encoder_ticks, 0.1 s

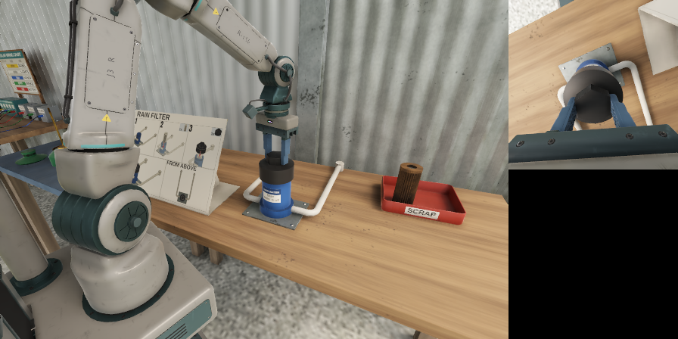R joints -25 14 -30 113 9 55 171, 489 1 181, 1 1 -100, -1 100 1, 49. Torso joints 465. Base. Camera 16 -425 457, 60 66 -44, 73 -69 -4
1759,2213,1712,3332,2154,2669,3991,49,465,0,0,2048

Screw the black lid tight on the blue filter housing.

1759,2213,1712,3333,2154,2668,3994,85,465,0,0,2048
